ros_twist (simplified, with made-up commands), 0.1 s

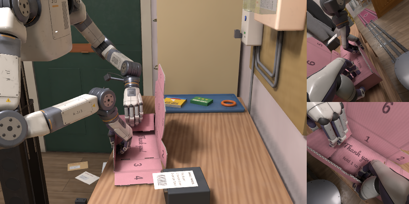R 311 -65 787, -36 13 -92, 91 24 -33, 0, tips 16 40 122, 20 52 122, 4 53 122, -12 52 119, -28 58 110. L 336 94 822, 1 -1 -100, -17 99 -2, 36, tips 15 -23 123, 21 -73 124, 4 -75 125, -13 -72 122, -27 -74 109. Base. Camera 564 -1086 1331, -10 94 -34, 99 10 -2

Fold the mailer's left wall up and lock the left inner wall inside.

right_twist: {linear: {x: 0.000, y: 0.000, z: 0.000}, angular: {x: 0.00, y: 0.00, z: 0.00}}
right_gripper: {position: 0.000}
right_thumb: {thumb_x: 0.000, thumb_y: 0.000, thumb_z: 0.000}
right_index: {index_x: 0.000, index_y: 0.000, index_z: 0.000}
right_middle: {middle_x: 0.000, middle_y: 0.000, middle_z: 0.000}
right_ring: {ring_x: 0.000, ring_y: 0.000, ring_z: 0.000}
right_little: {little_x: 0.000, little_y: 0.000, little_z: 0.000}
left_twist: {linear: {x: -0.001, y: 0.010, z: -0.021}, angular: {x: 0.24, y: 0.07, z: -0.07}}
left_gripper: {position: 0.032}
left_thumb: {thumb_x: -0.002, thumb_y: -0.015, thumb_z: -0.002}
left_index: {index_x: 0.000, index_y: 0.000, index_z: 0.000}
left_middle: {middle_x: 0.000, middle_y: 0.011, middle_z: -0.001}
left_ring: {ring_x: 0.000, ring_y: 0.014, ring_z: 0.000}
left_little: {little_x: 0.001, little_y: 0.014, little_z: 0.000}
cmd_vel: {linear: {x: 0.000, y: 0.000}, angular: {z: 0.00}}
